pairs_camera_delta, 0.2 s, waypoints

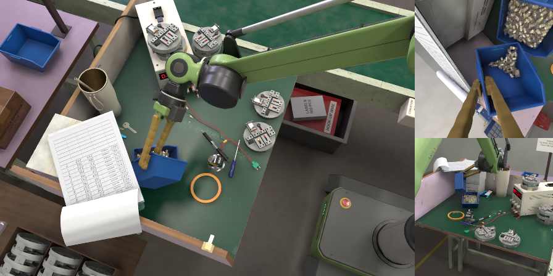R -154 63 899, -39 90 22, 66 10 75, 1. Camera 1040, -3 -39 -92

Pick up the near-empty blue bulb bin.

position x=-7 y=-32 z=+14 rotation rx=-12.0 ry=+0.3 rz=+5.2 grip=-1
